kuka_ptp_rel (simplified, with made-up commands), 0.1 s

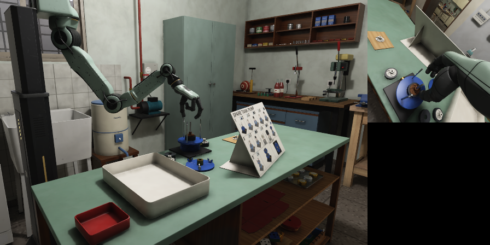R joints 44 30 98 -13 -92 17, 527 -473 208, 0 0 -100, 42 -91 0, 56, tips 19 18 149, 31 94 150, 8 93 150, -13 49 79. Torso joints 682. Base. Camera -359 -1410 457, 65 73 -22, 75 -67 0

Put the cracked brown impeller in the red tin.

PTP_REL {A1 0.05, A2 -0.38, A3 -0.64, A4 0.03, A5 1.00, A6 0.18}
GRIP(36.9)
SET_thumb({thumb_x 0.0, thumb_y 2.4, thumb_z 0.0})
SET_index({index_x 0.0, index_y -3.6, index_z 0.0})
SET_middle({middle_x 0.0, middle_y -4.3, middle_z 0.0})
